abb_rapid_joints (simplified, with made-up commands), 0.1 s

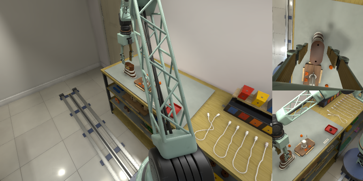R joints 30 48 74 0 58 -30, 838 -475 170, 0 0 -100, 0 -100 0, 75. Torso joints 92. Camera 40 154 727, 53 -50 -68, -68 -73 0
MoveAbsJ [30.4,48.3,73.7,-0.1,58.0,-30.4], v10, fine, tool0;
g_MoveTo 75.2;
Set_torso [92.3];

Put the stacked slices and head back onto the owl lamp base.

MoveAbsJ [30.5,48.5,73.9,0.0,57.5,-30.5], v10, fine, tool0;
